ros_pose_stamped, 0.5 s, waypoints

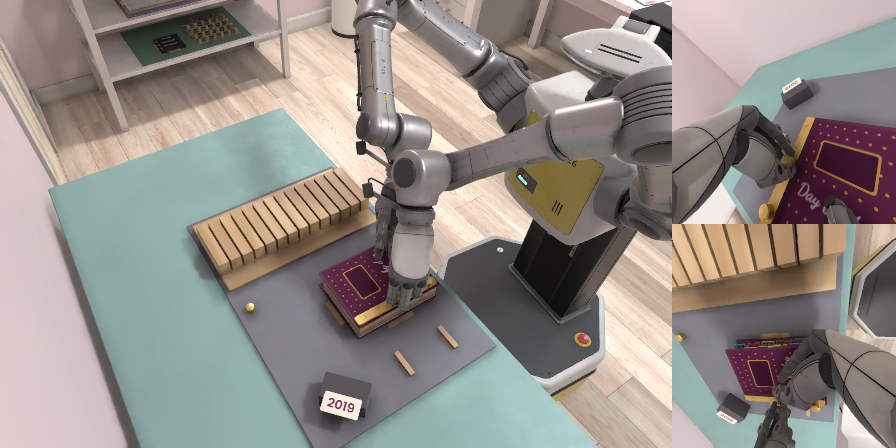R 578 28 85, 62 76 -18, -12 -14 -98, 0, tips 17 39 134, 17 63 135, 7 47 80, -11 43 71. L 593 122 69, -1 1 -100, -54 -84 0, 8, tips 16 -36 134, 26 -60 135, 7 -60 136, -11 -47 60. Base. Camera 935 540 853, -30 -59 -75, -89 45 1
right_pose: {position: {x: 0.5782, y: 0.0276, z: 0.0846}, orientation: {x: -0.723, y: 0.260, z: -0.214, w: 0.603}}
right_gripper: {position: 0.0000}
right_thumb: {thumb_x: 0.0166, thumb_y: 0.0390, thumb_z: 0.1341}
right_index: {index_x: 0.0172, index_y: 0.0630, index_z: 0.1352}
right_middle: {middle_x: 0.0070, middle_y: 0.0471, middle_z: 0.0804}
right_ring: {ring_x: -0.0106, ring_y: 0.0432, ring_z: 0.0714}
left_pose: {position: {x: 0.5933, y: 0.1222, z: 0.0694}, orientation: {x: -0.960, y: 0.281, z: 0.004, w: 0.002}}
left_gripper: {position: 0.0082}
left_thumb: {thumb_x: 0.0161, thumb_y: -0.0360, thumb_z: 0.1345}
left_index: {index_x: 0.0258, index_y: -0.0603, index_z: 0.1348}
left_middle: {middle_x: 0.0066, middle_y: -0.0605, middle_z: 0.1356}
left_ring: {ring_x: -0.0110, ring_y: -0.0469, ring_z: 0.0604}
base: {forward: 0.0000, left: 0.0000, turn_left: 0.000}

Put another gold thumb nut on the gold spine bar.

right_pose: {position: {x: 0.5791, y: 0.0280, z: 0.0819}, orientation: {x: -0.722, y: 0.259, z: -0.216, w: 0.605}}
right_gripper: {position: 0.0013}
right_thumb: {thumb_x: 0.0164, thumb_y: 0.0388, thumb_z: 0.1341}
right_index: {index_x: 0.0172, index_y: 0.0631, index_z: 0.1352}
right_middle: {middle_x: 0.0061, middle_y: 0.0497, middle_z: 0.0825}
right_ring: {ring_x: -0.0106, ring_y: 0.0433, ring_z: 0.0711}
left_pose: {position: {x: 0.5911, y: 0.1201, z: 0.0677}, orientation: {x: -0.671, y: 0.741, z: 0.002, w: -0.003}}
left_gripper: {position: 0.0000}
left_thumb: {thumb_x: 0.0122, thumb_y: -0.0470, thumb_z: 0.1304}
left_index: {index_x: 0.0247, index_y: -0.0559, index_z: 0.1334}
left_middle: {middle_x: 0.0066, middle_y: -0.0549, middle_z: 0.1328}
left_ring: {ring_x: -0.0110, ring_y: -0.0464, ring_z: 0.0603}
base: {forward: 0.0000, left: -0.0001, turn_left: 0.000}
